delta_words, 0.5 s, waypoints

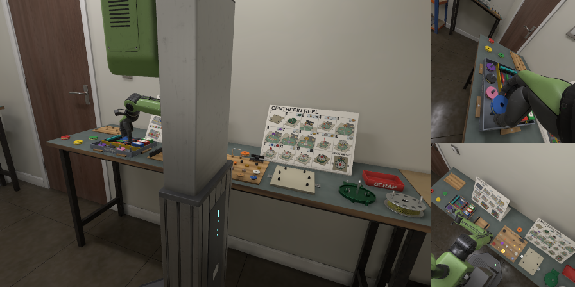R -435 361 1108, 0 100 4, -64 -3 77, 40, tips 14 18 124, 24 73 125, 6 73 125, -10 43 56. Base. Camera 455, 1 32 95, 100 -3 0

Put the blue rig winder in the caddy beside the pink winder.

R right 3 down 18 away 9 tipaway 0 close 15t502518497i499491499m500492498r500499500 B501500499
